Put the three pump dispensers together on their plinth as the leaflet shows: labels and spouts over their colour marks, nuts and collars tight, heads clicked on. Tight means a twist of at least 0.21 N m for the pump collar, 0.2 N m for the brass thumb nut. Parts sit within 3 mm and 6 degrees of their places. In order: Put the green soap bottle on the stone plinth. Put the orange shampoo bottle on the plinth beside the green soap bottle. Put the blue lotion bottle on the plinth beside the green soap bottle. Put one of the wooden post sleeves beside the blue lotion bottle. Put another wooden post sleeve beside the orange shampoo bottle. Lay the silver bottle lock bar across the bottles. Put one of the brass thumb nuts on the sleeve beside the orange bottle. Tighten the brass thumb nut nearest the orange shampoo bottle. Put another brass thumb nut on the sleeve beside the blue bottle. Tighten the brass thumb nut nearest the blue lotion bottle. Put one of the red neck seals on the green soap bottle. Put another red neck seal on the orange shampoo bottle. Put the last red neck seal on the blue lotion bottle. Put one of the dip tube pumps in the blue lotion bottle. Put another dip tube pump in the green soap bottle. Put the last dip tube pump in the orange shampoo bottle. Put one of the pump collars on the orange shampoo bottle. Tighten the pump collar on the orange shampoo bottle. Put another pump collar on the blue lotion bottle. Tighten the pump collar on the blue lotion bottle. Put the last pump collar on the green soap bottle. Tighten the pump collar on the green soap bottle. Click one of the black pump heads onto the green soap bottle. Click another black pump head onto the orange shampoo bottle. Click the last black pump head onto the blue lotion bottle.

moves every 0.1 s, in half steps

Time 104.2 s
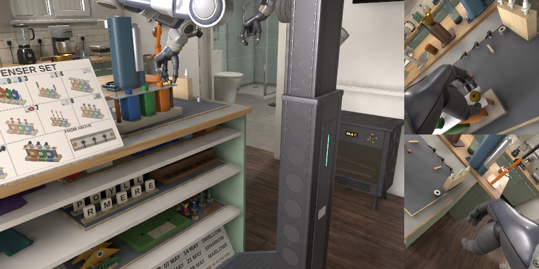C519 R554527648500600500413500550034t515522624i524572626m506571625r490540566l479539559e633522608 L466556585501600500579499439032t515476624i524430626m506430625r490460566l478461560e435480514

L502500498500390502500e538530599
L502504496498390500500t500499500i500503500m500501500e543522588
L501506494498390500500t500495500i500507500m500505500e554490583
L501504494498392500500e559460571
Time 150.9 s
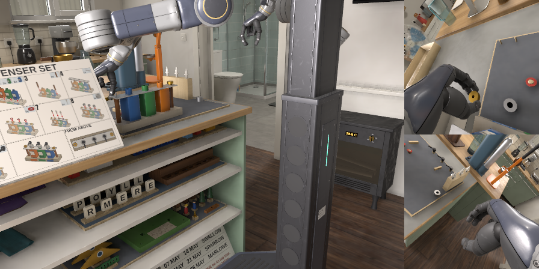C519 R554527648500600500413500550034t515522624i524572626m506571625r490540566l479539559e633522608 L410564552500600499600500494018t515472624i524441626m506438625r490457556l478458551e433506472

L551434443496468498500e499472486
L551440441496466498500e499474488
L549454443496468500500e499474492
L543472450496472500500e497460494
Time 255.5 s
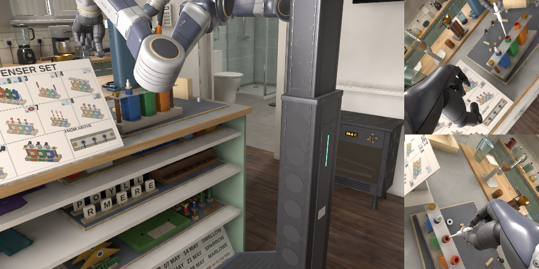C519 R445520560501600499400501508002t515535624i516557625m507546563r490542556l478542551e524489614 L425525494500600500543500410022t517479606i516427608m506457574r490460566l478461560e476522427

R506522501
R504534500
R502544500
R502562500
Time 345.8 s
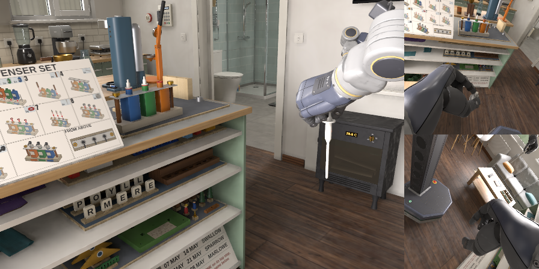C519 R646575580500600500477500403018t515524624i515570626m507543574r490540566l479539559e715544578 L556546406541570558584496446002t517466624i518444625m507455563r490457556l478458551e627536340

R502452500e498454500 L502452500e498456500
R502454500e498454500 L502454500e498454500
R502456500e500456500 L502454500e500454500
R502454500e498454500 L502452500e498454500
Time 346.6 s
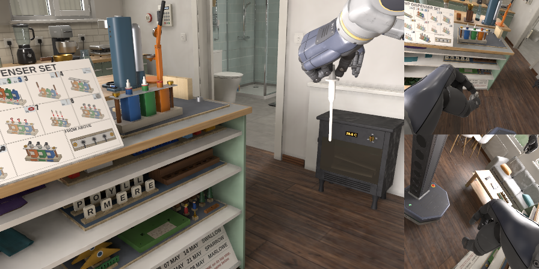C519 R646554581500600500477500403018t515524624i515570626m507543574r490540566l479539559e715524578 L557525406541570558584496446002t517466624i518444625m507455563r490457556l478458551e627516340

R502454498e500456500 L502454500e498456500
R502456500e498456500 L502454500e498456500
R502456500e498456500 L502456500e498456500
R502460500e500458500 L502460500e500456500
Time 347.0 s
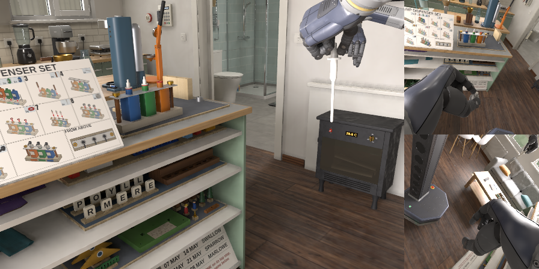C519 R646544580500600500477500403018t515524624i515570626m507543574r490540566l479539559e715515578 L556515406541570558584496446002t517466624i518444625m507455563r490457556l478458551e627507340

R502468500e500462500 L502468500e502460498
R502480500e500474500 L502478498e498474500
R502490498 L502490498
hold
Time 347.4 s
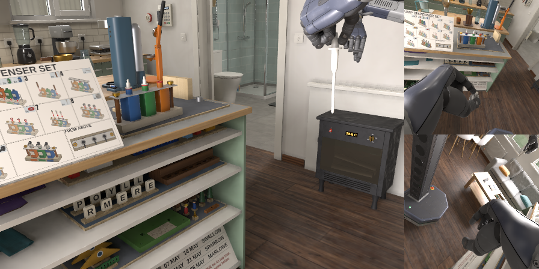C519 R646541580500600500477500403018t515524624i515570626m507543574r490540566l479539559e715509578 L556512406541570558584496446002t517466624i518444625m507455563r490457556l478458551e627501340

R502496500
hold
hold
hold
B503499498
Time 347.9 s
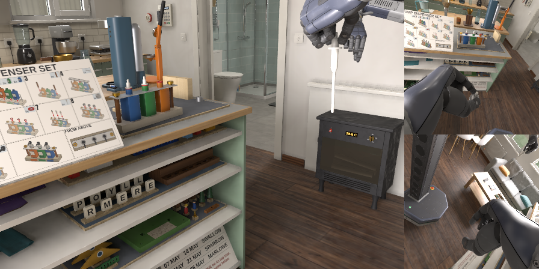C519 R646540581500600500477500403018t515524624i515570626m507543574r490540566l479539559e715509578 L556512406541570558584496446002t517466624i518444625m507455563r490457556l478458551e627501340

B508497495
B515495491
B523493487
B530490483
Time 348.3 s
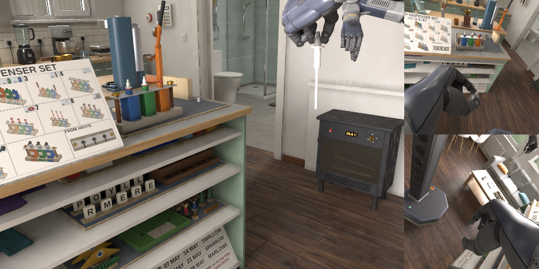C519 R644540586500600500474500404018t515524624i515570626m507543574r490540566l479539559e712509580 L549512414543570557582497443002t517466624i518444625m507455563r490457556l478458551e619501345

L496500504 B535487479
B540486476
B546484473
B550482470
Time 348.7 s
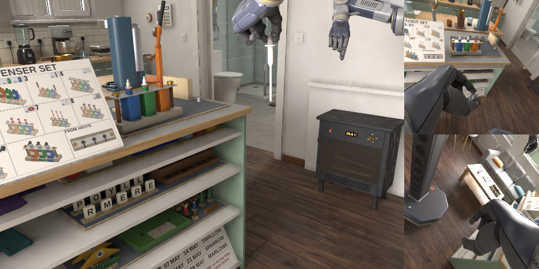C519 R638540600500600500466500406018t515524624i515570626m507543574r490540566l479539559e706509589 L530512436547570554577496437002t517466624i518444625m507455563r490457556l478458551e596501360

B554480467
B557479465
B560479464
B561478463
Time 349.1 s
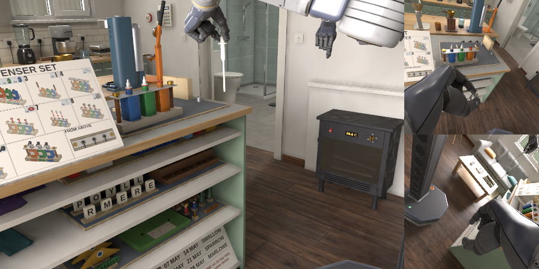C519 R632540620500600500457500410018t515524624i515570626m507543574r490540566l479539559e699509601 L506512469553570548570496429002t517466624i518444625m507455563r490457556l478458551e565501386

B562477462
B562477462
B562478463
B560478464
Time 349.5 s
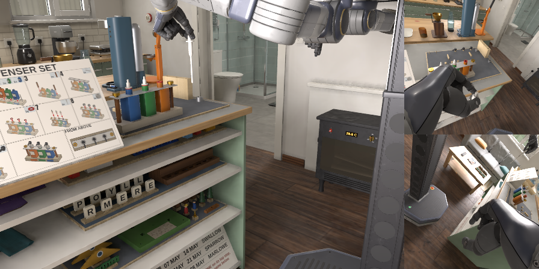C519 R627540642500600500446500416018t515524624i515570626m507543574r490540566l479539559e692509615 L486512507558570542562496421002t517466624i518444625m507455563r490457556l478458551e535501417

B558479465
B555480467
B552482469
B547483472
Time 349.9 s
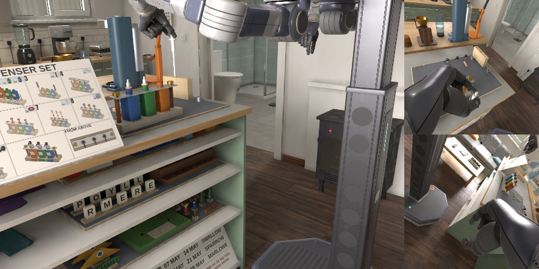C519 R626540662500600500438500421018t515524624i515570626m507543574r490540566l479539559e688509629 L472512541562570536553496416002t517466624i518444625m507455563r490457556l478458551e511501448

B542485475
B536487478
B531490482
B524492486
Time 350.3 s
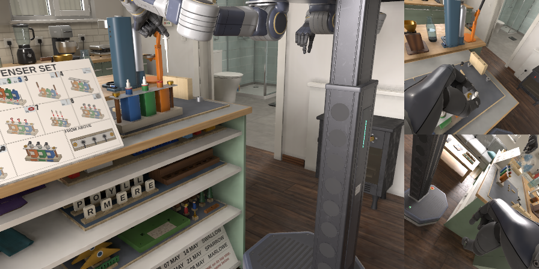C519 R626540675500600500434500425018t515524624i515570626m507543574r490540566l479539559e685509638 L465512564564570532548496412002t517466624i518444625m507455563r490457556l478458551e497501469

B517494489
B511496493
hold
hold
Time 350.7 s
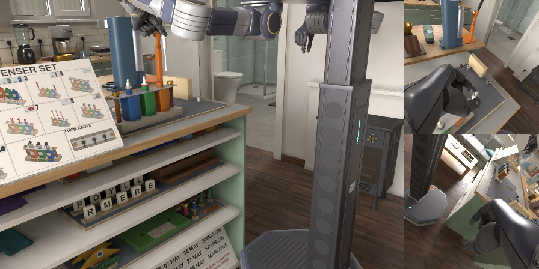C519 R626540678500600500432500426018t515524624i515570626m507543574r490540566l479539559e685509641 L463512570564570531547496412002t517466624i518444625m507455563r490457556l478458551e492501477

hold
hold
hold
hold
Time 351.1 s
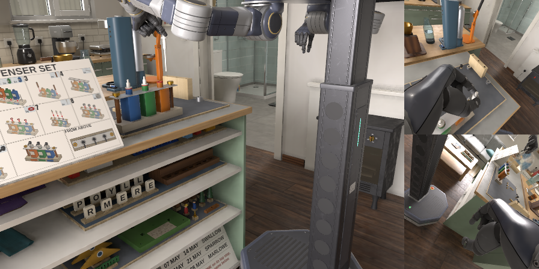C519 R626540677500600500432500426018t515524624i515570626m507543574r490540566l479539559e685509641 L463512569564570531547496412002t517466624i518444625m507455563r490457556l478458551e492501477

hold
hold
hold
hold
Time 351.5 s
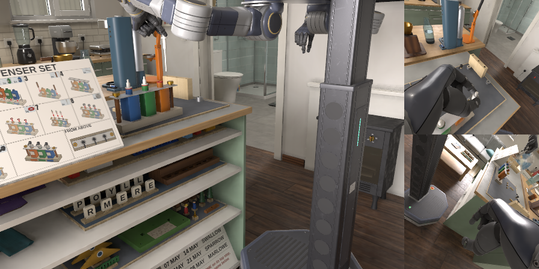C519 R626540677500600500432500426018t515524624i515570626m507543574r490540566l479539559e685509641 L463512569564570531547496412002t517466624i518444625m507455563r490457556l478458551e492501477

L492508505502500500500
L481518512504498500500
L471524517506496499500
L469528517508496501500
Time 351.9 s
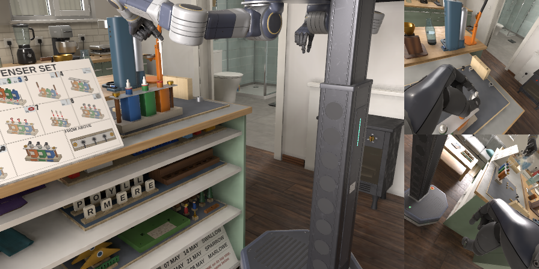C519 R626540677500600500432500426018t515524624i515570626m507543574r490540566l479539559e685509642 L458516572564569534548499412002t517466624i518444625m507455563r490457556l478458551e490504479

L479528512506498501500
L488524505
L496514500502500500500
Le500500500
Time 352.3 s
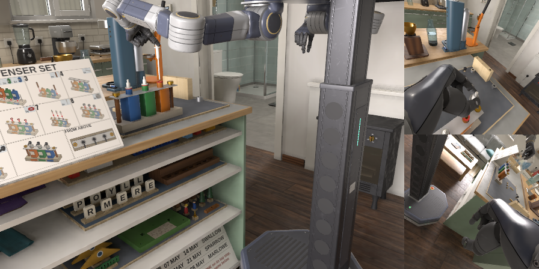C519 R626540677500600500432500426018t515524624i515570626m507543574r490540566l479539559e685509641 L455520574564568536549501413002t517466624i518444625m507455563r490457556l478458551e489509480

hold
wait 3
L502498498
L504498496
hold
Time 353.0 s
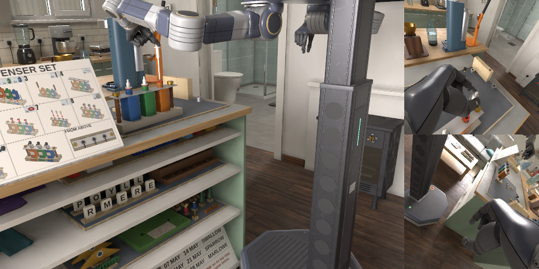C519 R626540677500600500432500426018t515524624i515570626m507543574r490540566l479539559e685509641 L456520574564568536549501413002t517466624i518444625m507455563r490457556l478458551e489508480

L502498498
hold
hold
L500500500t502485495i501515494
L500502500502500502500
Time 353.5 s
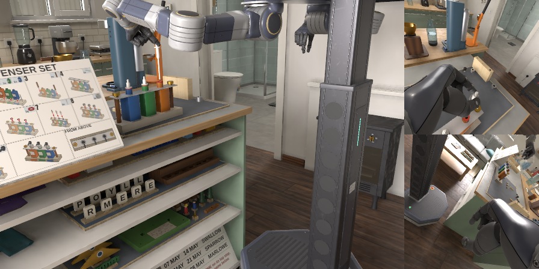C519 R626540677500600500432500426018t515524624i515570626m507543574r490540566l479539559e685509641 L455520574564568536549501413002t517466624i518444625m507455563r490457556l478458551e489508480

L500512500t502486496i501514495
L502524498t501486496i501514495
L502536498
L502544498e504520498
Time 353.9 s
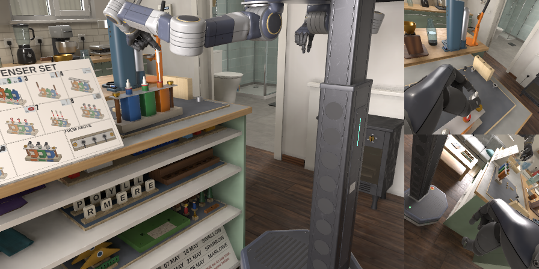C519 R626540677500600500432500426018t515524624i515570626m507543574r490540566l479539559e685509641 L455525574563568537549502413002t518466624i516444626m507455563r490457556l478458551e489512480

L502560498e506526497
L502574498e510538497
L502568498e508536499
L502552498e504526502
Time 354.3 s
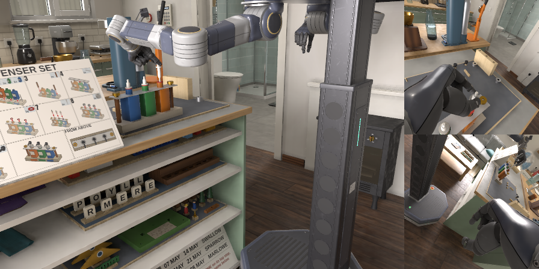C519 R626540677500600500432500426018t515524624i515570626m507543574r490540566l479539559e685509641 L455539574563568537549502413002t518466624i516444625m507455563r490457556l478458551e491518480

L500538498
L502532498
L502528500t499486495i502513495
L502526500
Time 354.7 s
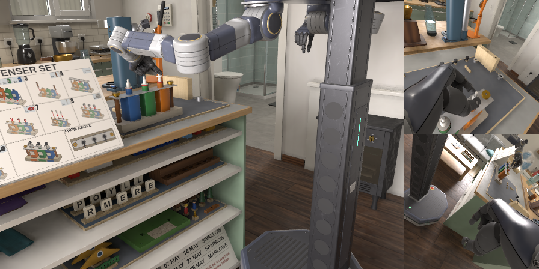C519 R626540677500600500432500426018t515524624i515570626m507543574r490540566l479539559e685509641 L455547574563568537549502413002t517466624i516444625m507455563r490457556l478458551e492523480

L502524498
L502520498
hold
L502504500
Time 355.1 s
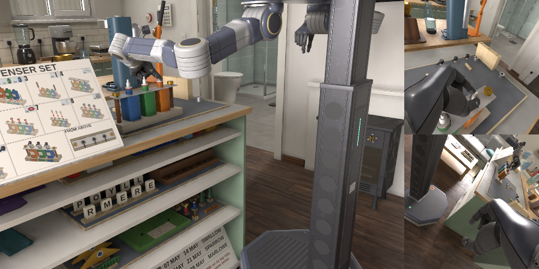C519 R626540677500600500432500426018t515524624i515570626m507543574r490540566l479539559e685509641 L455551574563568537549502413002t516466624i516444625m507455563r490457556l478458551e492525480

hold
hold
L500500498t500490497i502510497
Lt500497499i501503499
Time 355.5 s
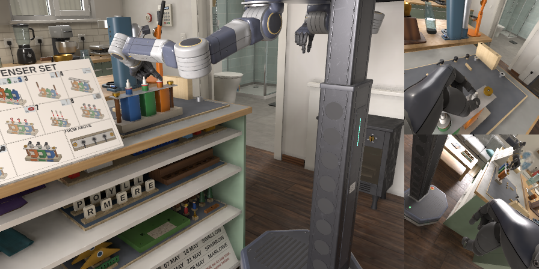C519 R626540677500600500432500426018t515524624i515570626m507543574r490540566l479539559e685509642 L455551574563568537549502413002t516467624i516444626m507455563r490457556l478458551e492525480

Lt500501500i500499500
Lt500502500i499498500
L502492498t500503500i499497500
L502482498t500504500i499496500e498482496
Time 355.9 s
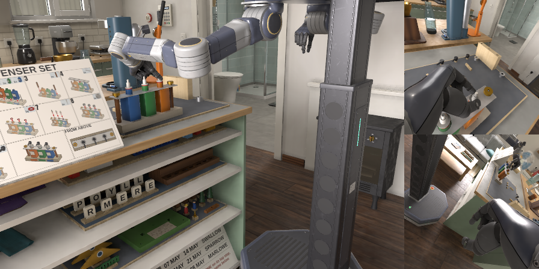C519 R626540677500600500432500426018t515524624i515570626m507543574r490540566l479539559e685509642 L455551574563568537549502413007t517470624i516441626m507455563r490457556l478458551e492525480

L502476500500498500500t499506500i499492500m500502503r500502503l501501504e498482496
L502478500t499502500m500501503r500501503l500501503e498488498
L502486498m500501508r500502507l501502506
Lt499499500m500500505r500501503l500501503
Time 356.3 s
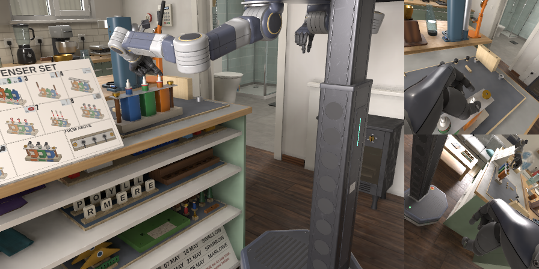C519 R626540677500600500432500426018t515524624i515570626m507543574r490540566l479539559e685509641 L455547574563568537549502413013t516473624i515434626m507457568r490459561l478460555e492522480

Lr500500502
Lm500500502r500500502l500500502
Lm500501503
Lt500504501i500494501m499500506
Lt499516503i500481502m499497523r500501501
Lt500529501i505470500m497478544r500501501l501500501
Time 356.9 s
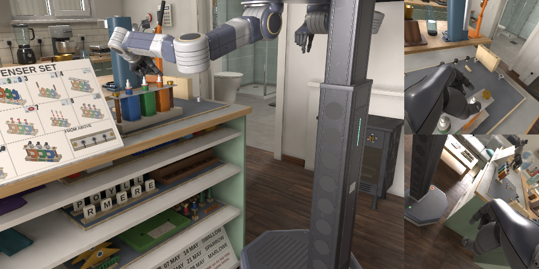C519 R626540677500600500432500426018t515524624i515570626m507543574r490540566l479539559e685509641 L455547574563568537549502413021t515477626i515426627m506458578r490459564l478461558e492522480

Lt500533498i508470498m498448547r500500502
Lt501525496i507479497m499440531r500500502
Li505489498m502462510l500500501
Lm503480500
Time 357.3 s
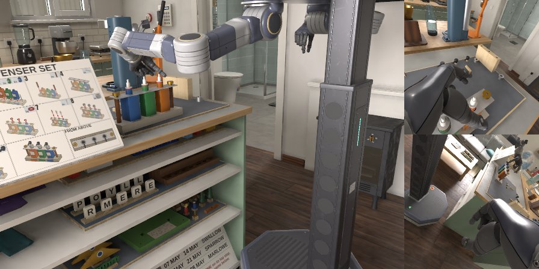C519 R626540677500600500432500426018t515524624i515570626m507543574r490540566l479539559e685509641 L455547574563568537549502413096t515510623i523396625m504400626r490460566l479461559e492522480

Lm502493499
hold
hold
hold
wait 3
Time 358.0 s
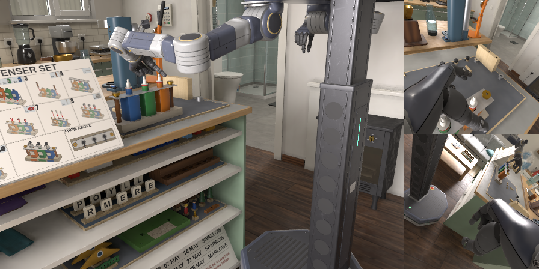C519 R626540677500600500432500426018t515524624i515570626m507543574r490540566l479539559e685509641 L455547574563568537549502413096t515512623i524394624m506394625r490460566l479461559e492522480

L507494509498502504500t500487501i500511501m500508500
L516488523497502508500t500483501i500516501m500512500
L531488547495504515500t500484501i500514501m500512500
L541490568492506523500t499486500i500512500m500512500e481474514
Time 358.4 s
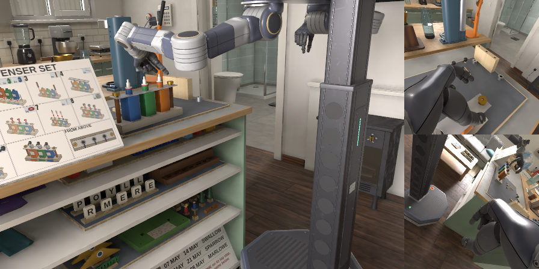C519 R626540677500600500432500426018t515524624i515570626m507543574r490540566l479539559e685509641 L460545581558574534547504412073t516495624i524410625m506406625r490460566l479461559e490521481

L548496582491506527500t499486500i500512500m500512500e474462521
L552500585491506529500t500494500i500511500m500512500e467458533
L555504587489506529500t500495500i500505500m500512500e462450544
L555506589489508529500t500497500i500504500m500505500e457440558
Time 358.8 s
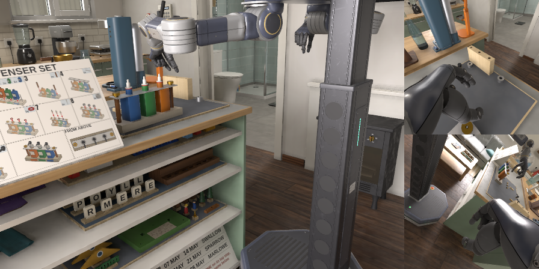C519 R626540677500600500432500426018t515524624i515570626m507543574r490540566l479539559e685509641 L470547600542588524541505409050t515486624i524421625m506420625r490460566l479461559e483511488

L555508589489508529500t500497500m500505500e457434574
L555510589489508529500t501500500i500502500m500501500e460428588
L555512591489508529500t501495499i500504499m500504499r500500499l500500499
L555516589487508529500t500498500i500502500m500501500r500501500l501500500e471450615
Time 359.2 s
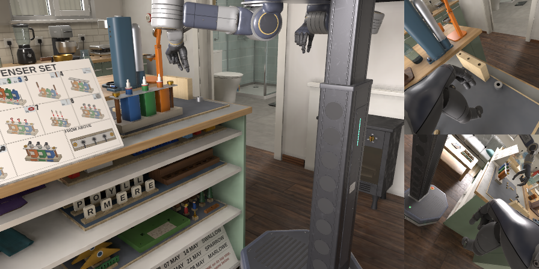C519 R626540677500600500432500426018t515524624i515570626m507543574r490540566l479539559e685509641 L481549620523596513533505406043t516482624i524425625m506424625r490460566l478461559e475496507

L555520589487508527500t500493500i500504500m500503500r500500499l500500499e478476625
L553524587487508527500t499502501i500498501m500500501r500500501l500500501e491476632
L548534580488508525500i500498500e502480626
L541542566490506521500m500499500
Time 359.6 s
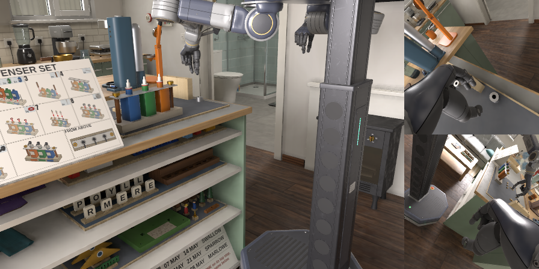C519 R626540678500600500432500426018t515524624i515570626m507543574r490540566l479539559e685509641 L492556638505600502527501404043t515482625i524424626m506424626r490460566l478461560e472490534

L526552540493504515500
L509562513
L500578498e498540518
L500586496
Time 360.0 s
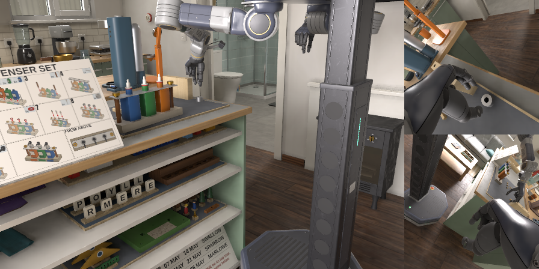C519 R626540677500600500432500426018t515524624i515570626m507543574r490540566l479539559e685509641 L494572642500600500525500403044t515483625i524424625m506424625r490460566l478461560e473496545

L500570498
L500544498
L502520496
hold
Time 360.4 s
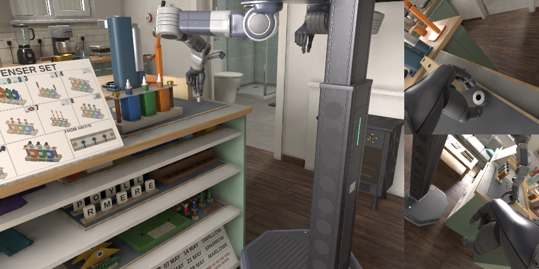C519 R626540678500600500432500426018t515524624i515570626m507543574r490540566l479539559e685509641 L494580642500600500525500403044t515483625i524424625m506424625r490460566l478461560e473503547

L500498496
hold
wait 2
L500506498t500498500i500502500m500501500
L500516498
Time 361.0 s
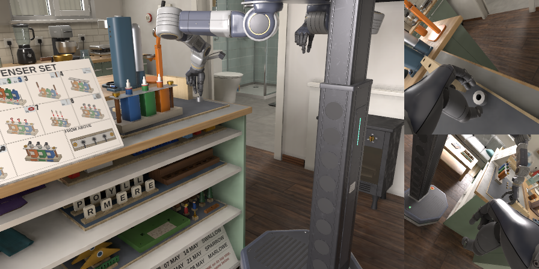C519 R626540678500600500432500426018t515524624i515570626m507543574r490540566l479539559e685509641 L494581642500600500526500403044t515483625i524424625m506424625r490460566l478461560e473504547

L502522498e501510506
L502522498t500497500i500503500m500504500
L500520498t500495499i500502500m500502500r500500499l501500499
L500516498t500497500i500502500m500503500
